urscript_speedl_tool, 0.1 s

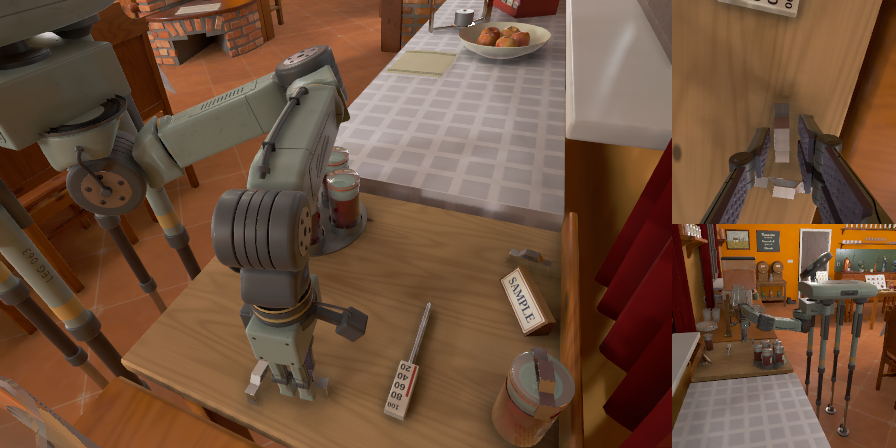R -76 458 242, 0 100 0, -24 0 -97, 27. Base. Camera 504, -5 66 75, 100 7 0

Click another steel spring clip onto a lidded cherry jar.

speedl(in_tool([0.000, 0.000, 0.000, 0.00, 0.00, 0.00]), a=5)
rq_move(199)
set_base([0.000, 0.000, 0.00])
